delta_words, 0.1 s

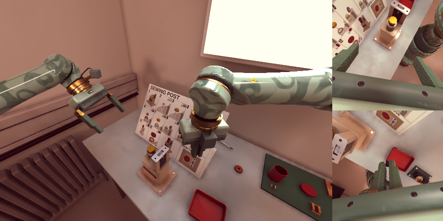R 92 321 225, 0 100 1, 99 0 15, 8. L -195 282 339, 61 76 -21, -32 0 -95, 110. Base. Camera 543, 0 59 81, 100 0 0

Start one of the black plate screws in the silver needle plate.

R left 56 up 6 away 4 ccw 6 close 8 L right 0 B500500500
